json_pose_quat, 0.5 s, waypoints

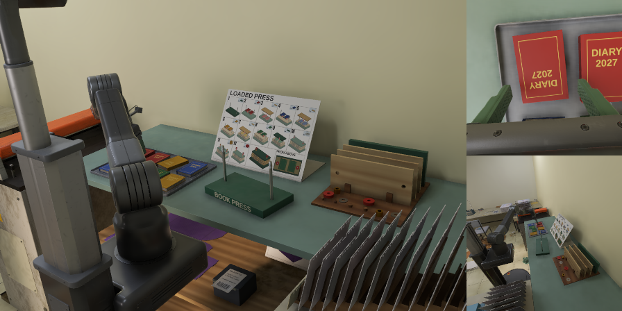R 568 591 48, 26 1 -97, 2 -100 -1, 91. Base. Camera -643 -861 760, 73 56 -39, 59 -81 -7
{"arm": {"position": [0.568, 0.591, 0.048], "rotation": [0.004, -0.992, -0.009, -0.129], "gripper": 0.091}, "base": [0.000, 0.000, 0.000]}

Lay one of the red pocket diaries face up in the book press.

{"arm": {"position": [0.572, 0.591, 0.047], "rotation": [0.002, -0.991, -0.027, -0.130], "gripper": 0.090}}
